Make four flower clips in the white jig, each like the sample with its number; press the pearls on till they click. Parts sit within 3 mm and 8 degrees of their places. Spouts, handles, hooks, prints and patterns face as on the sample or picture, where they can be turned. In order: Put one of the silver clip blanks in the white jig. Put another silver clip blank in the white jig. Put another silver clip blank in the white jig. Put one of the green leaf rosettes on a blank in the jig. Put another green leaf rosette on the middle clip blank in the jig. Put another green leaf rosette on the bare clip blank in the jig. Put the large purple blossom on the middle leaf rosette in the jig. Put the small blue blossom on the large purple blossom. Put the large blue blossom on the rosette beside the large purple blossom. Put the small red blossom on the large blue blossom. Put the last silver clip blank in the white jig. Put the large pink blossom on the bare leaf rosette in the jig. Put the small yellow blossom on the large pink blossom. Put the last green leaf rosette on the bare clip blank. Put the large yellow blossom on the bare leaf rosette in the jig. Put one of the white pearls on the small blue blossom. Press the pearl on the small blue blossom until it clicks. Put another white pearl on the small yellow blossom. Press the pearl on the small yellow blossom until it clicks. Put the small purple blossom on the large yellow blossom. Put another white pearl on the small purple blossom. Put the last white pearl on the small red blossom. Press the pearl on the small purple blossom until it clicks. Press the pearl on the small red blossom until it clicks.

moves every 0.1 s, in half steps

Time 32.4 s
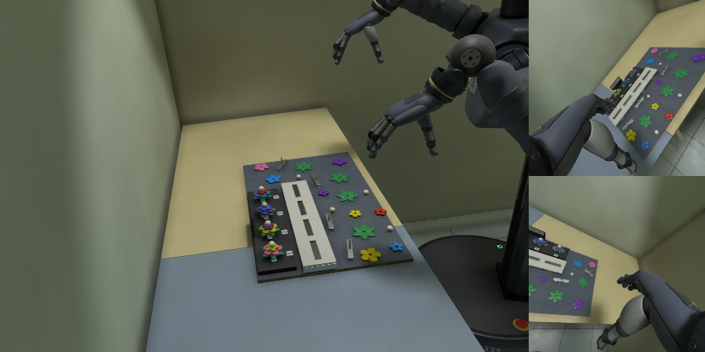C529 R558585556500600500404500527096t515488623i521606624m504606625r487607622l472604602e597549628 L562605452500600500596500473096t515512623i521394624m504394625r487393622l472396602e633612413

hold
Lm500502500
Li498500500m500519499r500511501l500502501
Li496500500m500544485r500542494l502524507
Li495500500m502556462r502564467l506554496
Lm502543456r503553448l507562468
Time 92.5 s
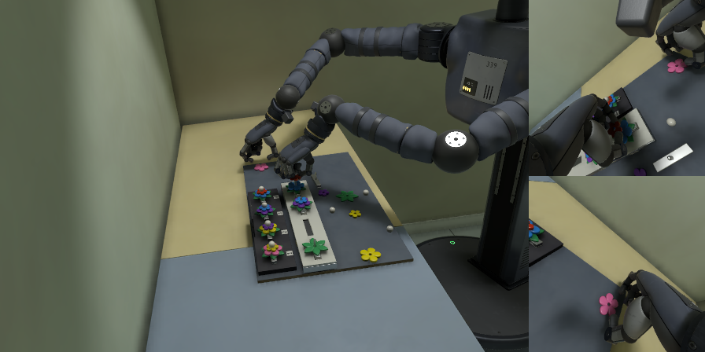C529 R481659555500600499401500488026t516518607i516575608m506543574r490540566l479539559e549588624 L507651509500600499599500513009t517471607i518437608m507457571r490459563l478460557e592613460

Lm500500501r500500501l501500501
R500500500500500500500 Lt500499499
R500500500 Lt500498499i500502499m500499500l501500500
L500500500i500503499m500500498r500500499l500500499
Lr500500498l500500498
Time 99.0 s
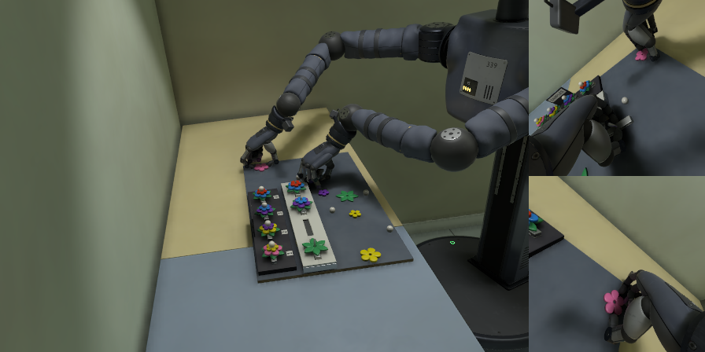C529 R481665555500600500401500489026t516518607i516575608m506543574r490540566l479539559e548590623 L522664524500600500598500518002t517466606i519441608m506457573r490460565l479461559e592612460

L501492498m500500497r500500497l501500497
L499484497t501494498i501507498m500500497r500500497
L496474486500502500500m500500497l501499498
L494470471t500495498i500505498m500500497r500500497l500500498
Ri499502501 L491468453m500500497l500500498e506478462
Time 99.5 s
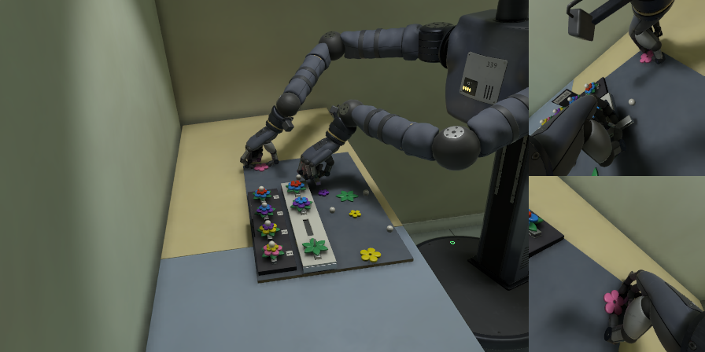C529 R481665555500600500401500489026t516518607i516575608m506543574r490540566l479539559e548590623 L521659520500600500599500517001t518466606i519442608m506456569r490460561l479460555e592610457

L488470437500502500500t500498499i500502498m500500497r500499497l500500498e509476452
L486472425m500500497l500499498e516480445
L483476414501504498500m500499498e523484441
L483480407m500499500r500498499e524484442
L482486404500502500500
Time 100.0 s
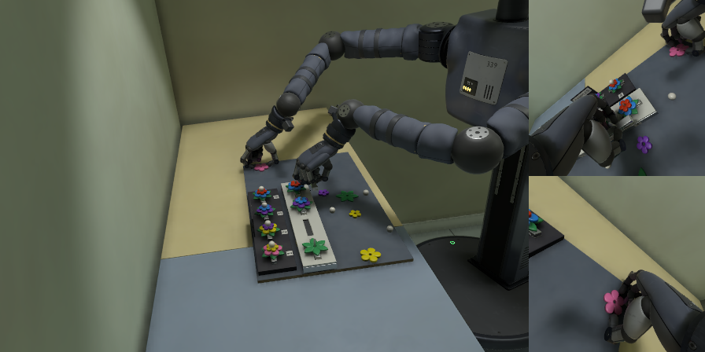C529 R481665555500600500401500489026t516518607i516575608m506543574r490540566l479539559e548590623 L518652499500600500599500515002t518466606i518442608m506456565r490459558l478459553e597605442

Ri499502500 L482490404500504500500
L480494403
L481502406500502500500
L483512409500502500500
L487522423500502500500e522502474
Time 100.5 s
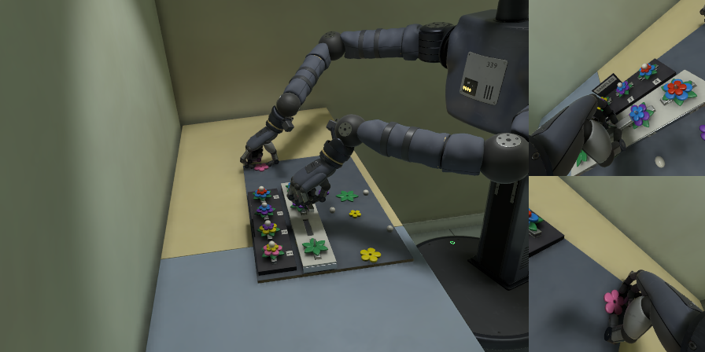C529 R481665555500600500401500489026t516518607i516576607m506543574r490540566l479539559e548590623 L513652473500600500599500512002t518466606i518442608m506455566r490458558l479459553e604604431

L490530441499502502500e515504483
L492530465499502502500t500497499i501504499
Ri499500501 L496526486500502500500t500498499i501503499
L500514496r500500501l500500501
L500504500
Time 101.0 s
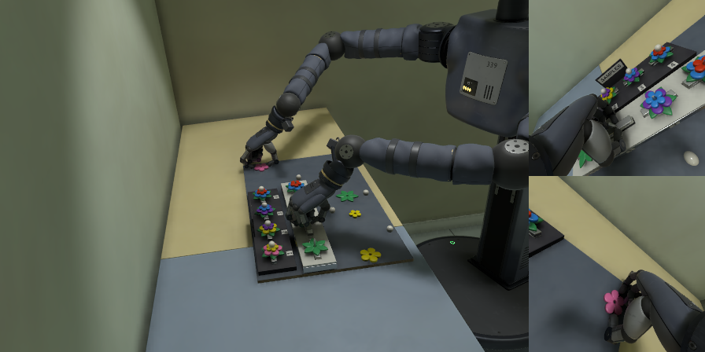C529 R481665555500600500401500489026t516518607i516576607m506543574r490540566l479539559e548590623 L511658464500600500600500510002t518466606i519442608m506455566r490458558l478459553e607606428

Ri500500501
hold
hold
L500508500
L501514498500498500500
L501510498
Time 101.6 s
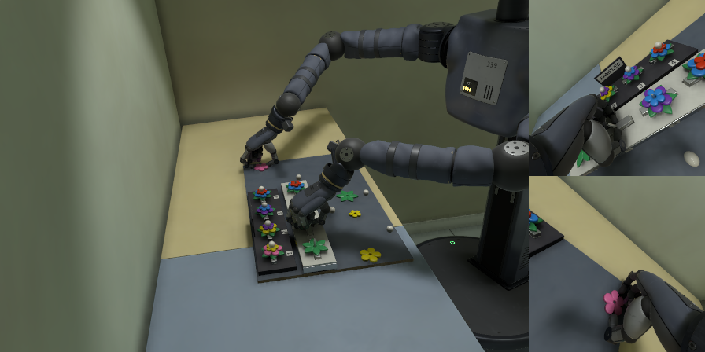C529 R481665555500600500401500489026t516518607i516575608m506543574r490540566l479539559e548590623 L511660464500600500599500511002t518466606i519442608m506455566r490458559l478459553e607607429

L500504500
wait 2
Li500502499
Lt500499500i500501500
Lt500501500i500499500
Lt500503501i500498500
Lt500504500i500496500
Lt500505502i500495500
Lt499509501i498487500m500501504r500500502l500500502
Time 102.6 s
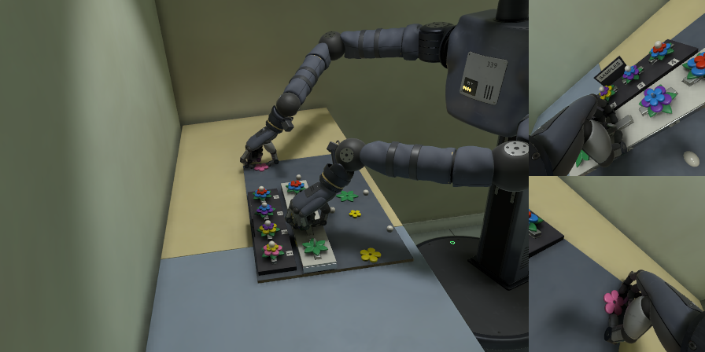C529 R481665555500600500401500489026t516518607i516576608m506543574r490540566l479539559e548590623 L511660464500600500599500511008t518470606i519439607m506455566r490458559l478459553e607607429

Li497487500m500501505l500500503
Li497489499m500500506
Lt499503499i498493499m500500505r500500502
L500500500t500502499i499497500l500500502
L500492500t500498499i500501500r500502505l501502503
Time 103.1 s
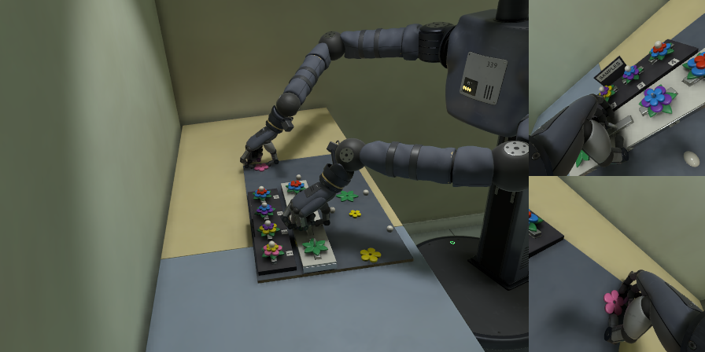C529 R481665555500600500401500489026t516518607i516575608m506543574r490540566l479539559e548590623 L511660464500600500599500511022t517478606i516424607m506456573r490458562l478459557e607607429

L500482500t501494499i501506500m500500498r500501502l501501501
L500468500500502500500t500492498i501509498m500500497r500500498l501500498
L505462503500504500500m500500497r500500497
L527468513500510500500t500505501i500499501m500500502r500501502l500501502
L551480528500518500500t500506502i499498502
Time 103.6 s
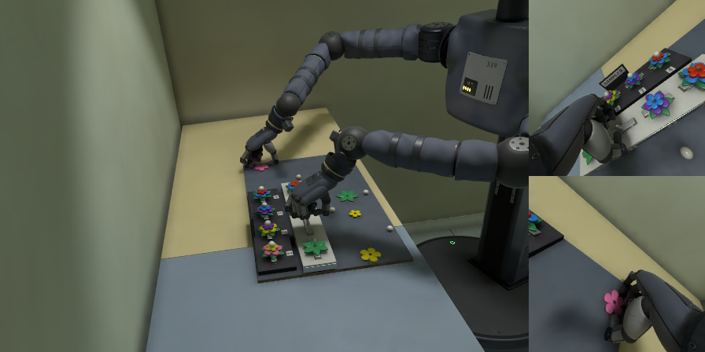C529 R481665555500600500401500489026t516518607i516575608m506543574r490540566l479539559e548590623 L514653465500600500600500507012t517471605i517432606m506456571r490459562l479460557e608604426

L568494538500520500500m500500503e534498466
Ri499500500 L578506541500520500500e535502467
L580514542501522498500e535508472
L575518542501522498500e532512477
Ri500499500 L563520535501518498500
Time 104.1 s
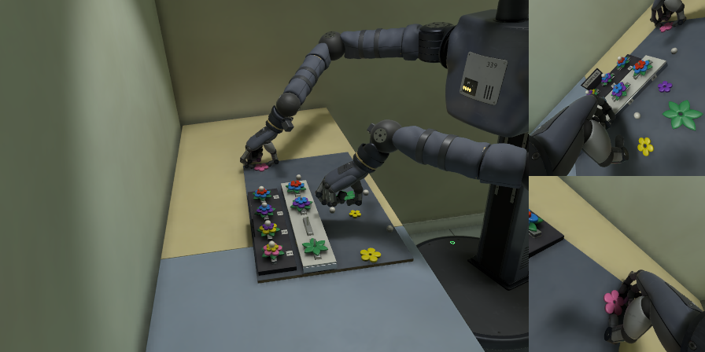C529 R481665555500600500401500489026t516518607i516575607m506543574r490540566l479539559e548591623 L534654476499600500599500487019t517477606i517430608m506456574r490460566l479461560e618605418

L549522527501514498500
L531522518500512500500
L517518510500508500500
L507510504501504498500
hold
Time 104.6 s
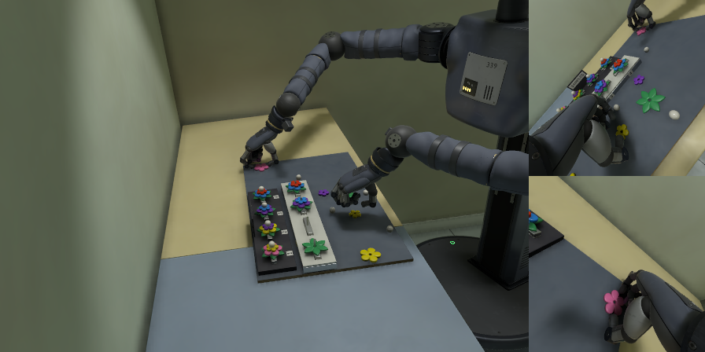C529 R481665555500600500401500489026t516518607i516575607m506543574r490540566l479539559e548591623 L542659481500600500597500478019t517477606i517430608m506456574r490460566l479461560e622608416

hold
hold
hold
L500512500
L500524500
L500526500
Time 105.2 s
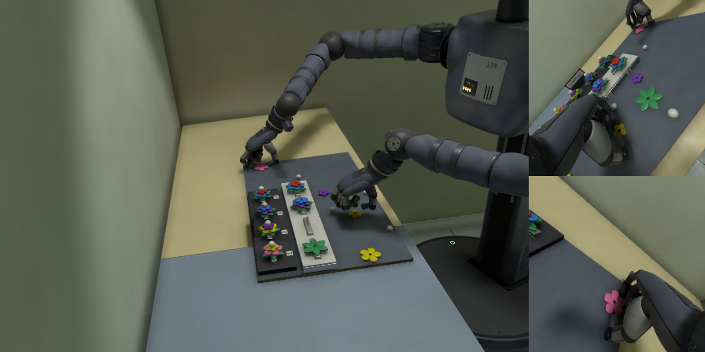C529 R481665555500600500401500489026t516518607i516575607m506543574r490540566l479539559e548591623 L542661481500600500597500478019t517477606i517430608m506456574r490460566l479461560e622610417

L500520500
L500514500
L500510500
L500506500
Ri499500501
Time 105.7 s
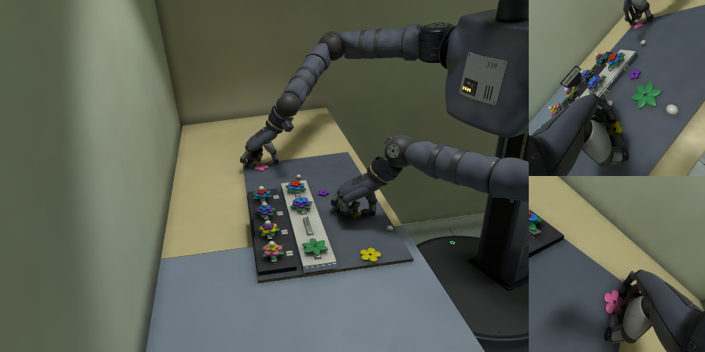C529 R481665555500600500401500489026t516518607i516575608m506543574r490540566l479539559e548591623 L542665481500600500597500478018t517477606i517430607m506456574r490460566l479461560e622612417

hold
Li500499501
Rt500504500i500496501 Lt500496500i500504501
Rt501505500i501495500 Lt500495500
Ri501495500 Li501505500
Ri501495500 Li501505500
hold
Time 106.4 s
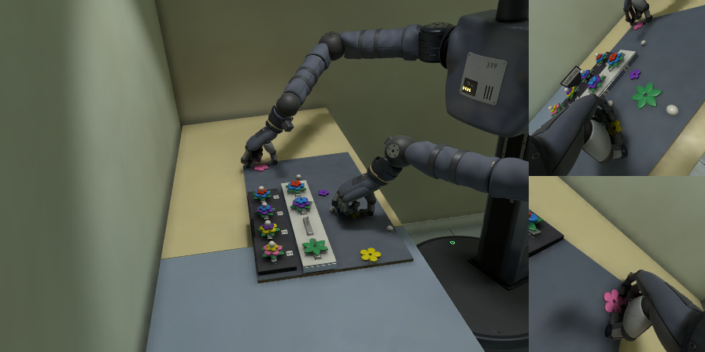C529 R481665555500600500401500489019t517523607i517571608m506543574r490540566l479539559e548591623 L542665481500600500597500478012t517472606i518434608m506456574r490460566l479461560e622612417

Lt501499500
Rt500499500i500499500 Lt501500500i499500500
Rt500502499i500497499m500500498r500501499l500500499 Lt500500499i500502499m500500499l500500499
R500500500i500496499m500500497r500500497l500500497 Lt500498499i501504499m500500497r500500497l501500497
R500492500t500504499m500500497l501500497 L500496500i501504499
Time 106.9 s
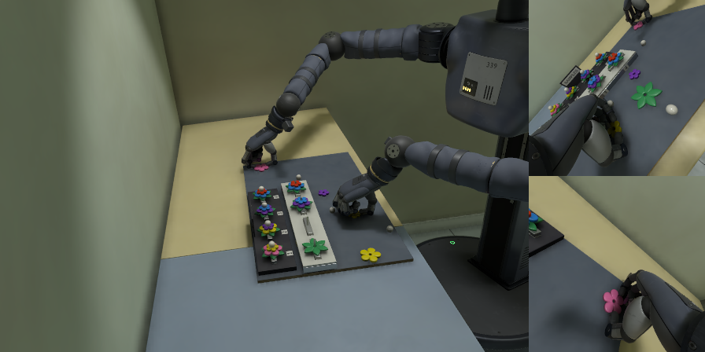C529 R481665555500600500401500489018t517523606i517568607m506543572r490540565l479539558e548591623 L542665481500600500597500478010t517472606i518437607m506456573r490460565l479461559e622612417

R500482496500498500500i501496499m500500497r500500497 L501492498t500497499i500504499m500500497
R503472483500496500500t500504499i501495499m500500497r500500497l501501497 L501486491499498502500t500497499i500504499m500500497r500500497l501500497
R509466468500494500500t500502499i501496499m500500497r500500497 L499484481499496502500m500500497
R515466446500492500500i500497499m500500497r500501498l500501498 L499484469500494500500m500500497r500500497
R518470429500492500500 L502484462500494500500m500500497r499499498l500499499
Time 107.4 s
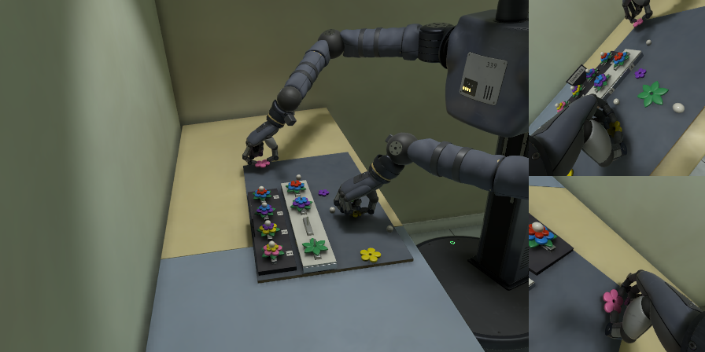C529 R483658549500600500401500484017t517524606i517568608m506543568r491540560l479540554e547588620 L542662477500600500598500480008t517470606i518437608m506456568r491460560l480461555e624610415

R522472415500492500500 L502482453500494500500t500499499i500503499e521478480
R527476407500490500500m500500501 L502482445500494500500t500500499i500502499m500500501r499498500
R530480402500490500500e476488435 L501482438500494500500r500499502l500500501
R528482401500492500500e479490430 L502480434500494500500t500501500m500500503l500500502
R526484400500492500500e481494426 L502478429500492500500m500500503r500500503l500500502
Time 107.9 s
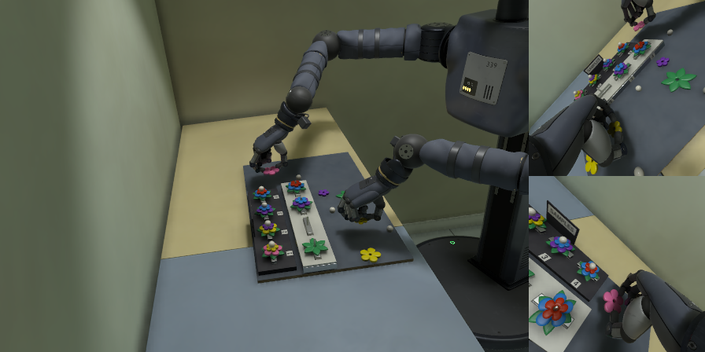C529 R490652523500600500403500476017t517524606i517569608m506543568r491541560l479540554e541586604 L543657461500600500599500486009t517471606i518437608m506456568r490459561l479460555e632605409

R528488401500492500500e484498424 L503480428500492500500t500499500l500500502
R528490401500492500500e488498421 L502482429500494500500
R528490401500492500500e492498419 L502482429500494500500t500498499i500503499m500500499r500500499l501500500
R528490401499490502500 L503482428500492500500
R528492401499490502500 L503482428500492500500i500502499
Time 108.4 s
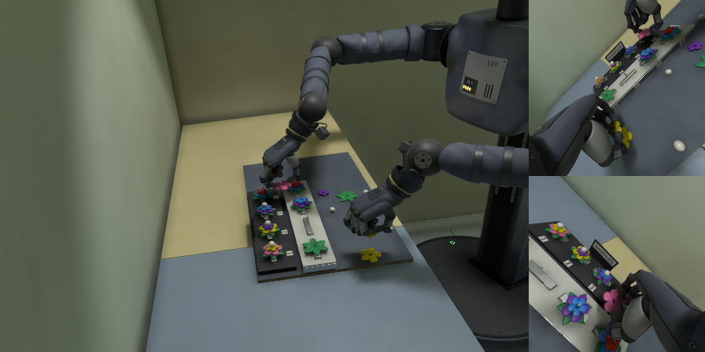C529 R498649495500600500405500468017t517524606i517569608m506544568r491541560l479540554e539585582 L544652441500600500600500493008t517471607i518437608m506456569r490459562l479460556e640600405

R528494401500492500500 L503482428500492500500t500500499
R529496399500492500500 L503482428500492500500i500502500m500500501r500500501
R529498399500492500500 L502484429500494500500m500500502l500500501
R528500401499490502500 L501484431500494500500
R527500402497490501500 L501486436498492499500
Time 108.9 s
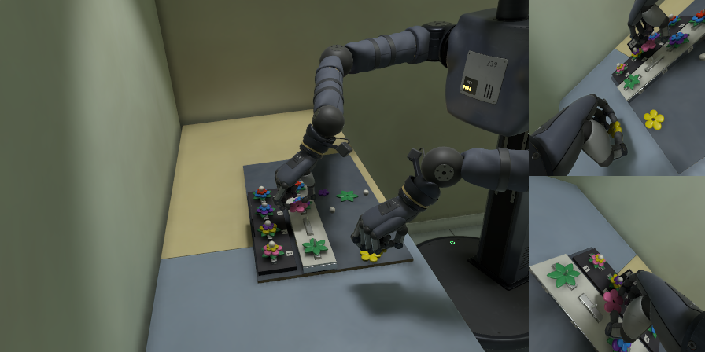C529 R506648467500600501408500460017t517524606i517569608m506544568r491541560l479540554e544587556 L544647422500600500600500500009t517471606i518437608m506457571r490459563l479460557e646597402

R526502404497490501500 L501488443498492499500
R523504416499492502500e541526418 L501490454500494500500
R519508432500492500500e540530431 L502494464500494500500r500501501
R513510454500492500500e531520455 L501498475m500500501l500500501
R509510473499494502500 L500500484500496500500e501492498
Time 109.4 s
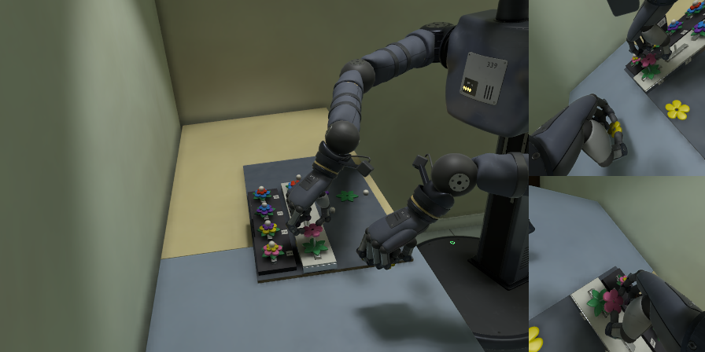C529 R512650447501600501412501453017t517524606i517569608m506544568r491541560l479540554e554592536 L544645410500600500600500506009t517471606i518437608m506457571r490460564l479460557e648597402

R503506488 Li500501499r500500501e501490498
Lm500500501
hold
Li500502499
Lt500499500i500503499
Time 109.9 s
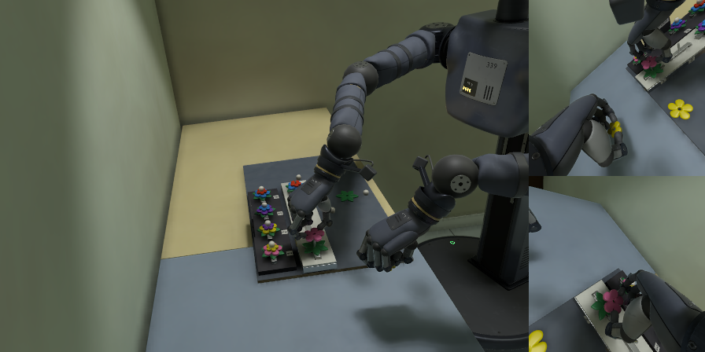C529 R512651445500600500412500452017t517524606i517569608m506544568r491541560l479540554e555593535 L544645409500600500600500507009t517471606i518437608m506457572r490460564l478460558e648596402

Lm500500499r500500499l500500499
Lm500499498r500499498
Ll501500498
R500502500 Li500502499l501500499
R501508498
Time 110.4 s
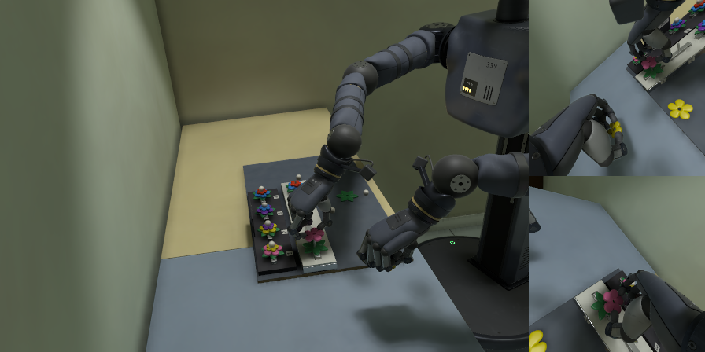C529 R512651445500600500412500452017t517524606i517569608m506544568r491541560l479540554e555593535 L544645409500600500600500507009t517471607i518438608m506456570r490459562l479460556e648596402

R501512498 Lm500500501r500500501l500500501
R501514498 Lt500500499
R500514500 Li500501500m500501502r500501501
R501516503 Lr500501501
R499516502 Lm500500501l500500501
